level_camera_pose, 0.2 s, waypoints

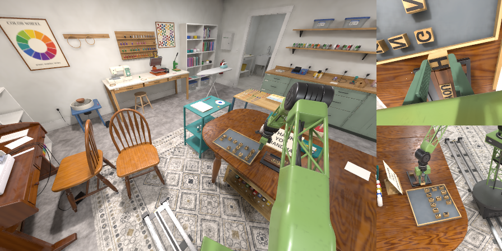R 631 807 768, 0 100 0, 69 0 73, 35. Base. Camera 879, 0 59 81, 100 0 0
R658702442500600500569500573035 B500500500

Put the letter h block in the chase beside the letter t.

R669702435500600500569500572022
